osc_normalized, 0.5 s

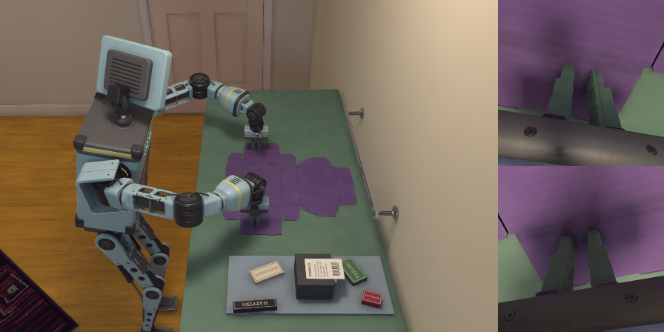R 550 -182 16, 1 0 -100, 100 -3 1, 15. L 560 303 16, 0 0 -100, -100 2 0, 15. Base. Camera 543 -1541 1435, -1 77 -64, 100 0 -1

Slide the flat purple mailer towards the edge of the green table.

[-0.368, -0.197, 0.001, 0.006, 0.002, 0.024, 0.71, -0.437, -0.202, 0.000, -0.001, 0.005, 0.027, 0.72, 0.000, 0.000, 0.000]
